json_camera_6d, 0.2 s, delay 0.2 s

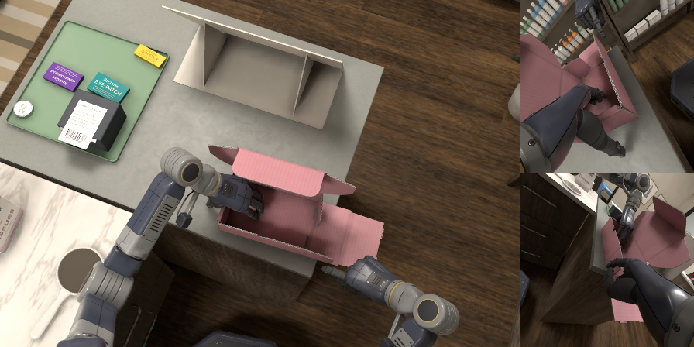R 205 248 1164, -15 20 97, -77 -63 1, 0, tips 32 78 94, 29 110 121, 5 40 64, -10 38 58, -22 38 54. L -64 87 1233, -5 30 95, -98 -22 1, 96, tips 15 12 123, 21 -106 124, 4 -106 126, -12 -106 122, -28 -105 102. Base. Camera 2096, 0 -34 -94
{"right": {"position": [0.205, 0.248, 1.164], "rotation": [-0.617, 0.745, -0.253, -0.773, -0.635, 0.012], "gripper": 0.000, "thumb": [0.032, 0.078, 0.094], "index": [0.029, 0.110, 0.121], "middle": [0.005, 0.040, 0.064], "ring": [-0.010, 0.038, 0.058], "little": [-0.022, 0.038, 0.054]}, "left": {"position": [-0.064, 0.087, 1.233], "rotation": [-0.211, 0.928, -0.306, -0.976, -0.217, 0.014], "gripper": 0.096, "thumb": [0.015, 0.012, 0.123], "index": [0.021, -0.106, 0.124], "middle": [0.004, -0.106, 0.126], "ring": [-0.012, -0.106, 0.122], "little": [-0.028, -0.105, 0.102]}, "base": [0.000, 0.000, 0.000]}

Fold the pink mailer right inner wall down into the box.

{"right": {"position": [0.192, 0.181, 1.188], "rotation": [-0.518, 0.807, -0.283, -0.842, -0.540, 0.000], "gripper": 0.000, "thumb": [0.032, 0.078, 0.094], "index": [0.029, 0.111, 0.121], "middle": [0.005, 0.041, 0.064], "ring": [-0.010, 0.038, 0.059], "little": [-0.021, 0.037, 0.055]}, "left": {"position": [-0.064, 0.091, 1.248], "rotation": [-0.205, 0.923, -0.325, -0.972, -0.232, -0.046], "gripper": 0.096, "thumb": [0.015, 0.012, 0.123], "index": [0.021, -0.107, 0.124], "middle": [-0.001, -0.112, 0.126], "ring": [-0.012, -0.107, 0.122], "little": [-0.028, -0.105, 0.102]}, "base": [0.000, 0.000, 0.000]}
